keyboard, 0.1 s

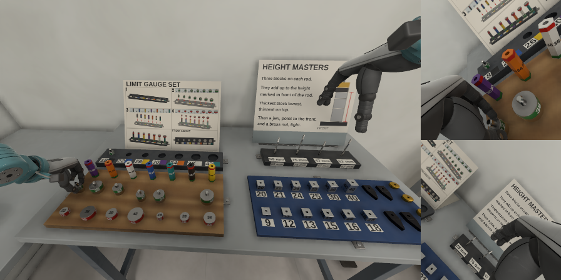R 273 160 319, 0 100 0, -5 0 100, 96, tips 15 -12 123, 21 106 124, 4 106 125. L -426 434 348, 0 100 0, 13 0 -99, 10, tips 15 -29 125, 16 -65 126, 6 -43 74. Base. Camera 463, 0 59 81, 100 0 0

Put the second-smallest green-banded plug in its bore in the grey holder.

L> x10 index 0 1 -1
